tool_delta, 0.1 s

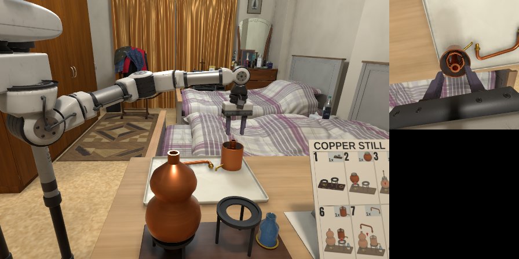R 172 316 851, 0 100 0, -99 0 -15, 48. Base. Camera 477, 1 34 94, 100 -3 0

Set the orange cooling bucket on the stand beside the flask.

R496499511500499501500 B500500500
